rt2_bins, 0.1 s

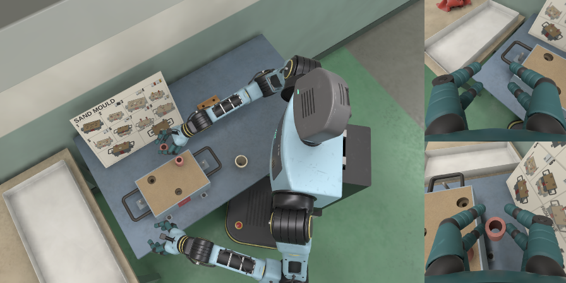R 542 -54 1026, 71 40 -57, 49 -87 0, 27, tips 19 -22 131, 19 22 131, -19 24 132, -19 -23 131. L 476 300 1083, 77 -13 -62, -17 -99 0, 42, tips 19 29 131, 19 -29 131, -19 -29 131, -19 29 131. Base. Camera 267 363 2324, 5 -34 -94, -99 -15 0

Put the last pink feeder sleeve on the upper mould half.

0 133 146 130 128 128 139 191 128 128 128 128 128 128 128 128 128 128 128 128 128 128 128 128 128 128 160 128 128 128 128 128 128 128 128 128 128 128 128 128 128 128
